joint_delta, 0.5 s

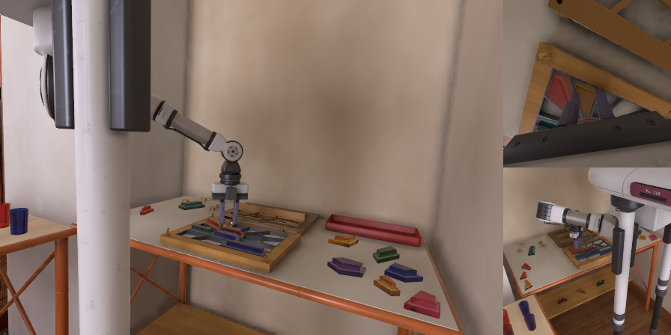R joints -41 101 114 106 85 63 -91, 714 -66 36, 0 -1 -100, 48 -88 1, 28. Torso joints 638. Base. Camera -113 -375 297, 96 28 -10, 29 -96 6

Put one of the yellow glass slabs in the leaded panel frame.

R500499501500501499500505 B500500500
